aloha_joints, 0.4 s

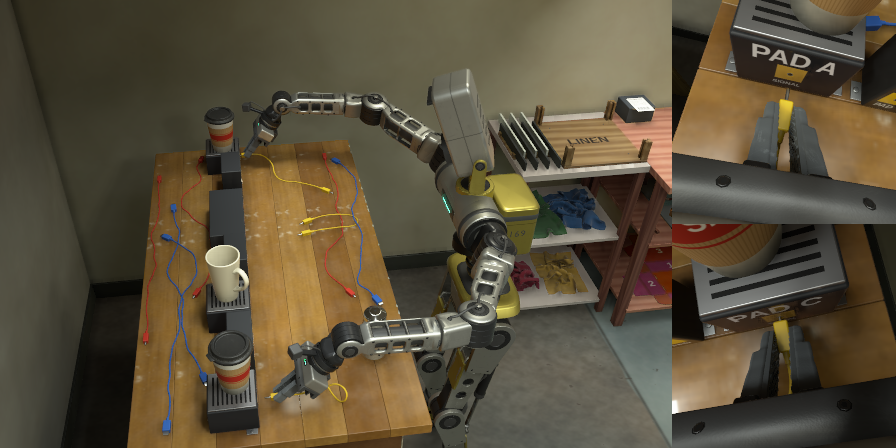R joints 111 52 -112 51 -75 59 -3, 638 -483 1143, 57 0 -82, -1 -100 0, 11. L joints 109 66 -106 65 -82 49 -2, 616 513 1143, 71 0 -70, 0 -100 0, 11. Torso joints 475. Base. Camera 642 1544 2411, -11 -78 -61, -99 14 0
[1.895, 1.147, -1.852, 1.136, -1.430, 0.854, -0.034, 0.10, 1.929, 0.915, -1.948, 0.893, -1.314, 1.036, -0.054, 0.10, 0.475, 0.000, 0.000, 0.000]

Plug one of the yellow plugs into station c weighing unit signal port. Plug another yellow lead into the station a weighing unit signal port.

[1.882, 1.124, -1.850, 1.101, -1.419, 0.851, -0.048, 0.00, 1.909, 0.894, -1.939, 0.855, -1.304, 1.014, -0.071, 0.00, 0.475, 0.000, 0.000, 0.000]
